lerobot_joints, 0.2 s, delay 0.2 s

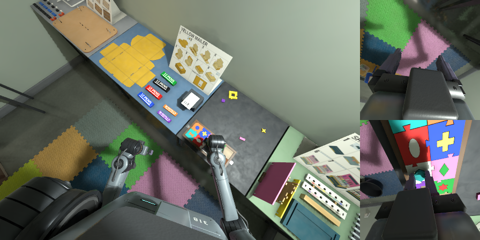R joints -10 7 -26 108 14 -97 -52, 338 -129 36, 0 0 -100, 90 -43 0, 27. L joints -41 -3 3 132 -6 -90 1, 200 250 59, 0 0 -100, 0 -100 0, 94. Torso joints 490. Base. Camera 210 15 835, 30 9 -95, 29 -96 0
{"right_j1.pos": -10.0, "right_j2.pos": 6.9, "right_j3.pos": -25.9, "right_j4.pos": 108.4, "right_j5.pos": 13.9, "right_j6.pos": -96.9, "right_j7.pos": -51.7, "right_grip.pos": 29, "left_j1.pos": -41.4, "left_j2.pos": -2.7, "left_j3.pos": 3.1, "left_j4.pos": 131.5, "left_j5.pos": -5.6, "left_j6.pos": -90.0, "left_j7.pos": 1.4, "left_grip.pos": 100, "t1.pos": 490.1, "forward.pos": 0.0, "left.pos": 0.0, "turn_left.pos": 0.0}

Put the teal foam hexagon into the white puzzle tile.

{"right_j1.pos": -10.1, "right_j2.pos": 6.7, "right_j3.pos": -25.7, "right_j4.pos": 107.8, "right_j5.pos": 13.9, "right_j6.pos": -96.2, "right_j7.pos": -51.8, "right_grip.pos": 18, "left_j1.pos": -41.4, "left_j2.pos": -2.7, "left_j3.pos": 3.1, "left_j4.pos": 131.5, "left_j5.pos": -5.6, "left_j6.pos": -90.0, "left_j7.pos": 1.4, "left_grip.pos": 100, "t1.pos": 490.2, "forward.pos": 0.0, "left.pos": 0.0, "turn_left.pos": 0.0}
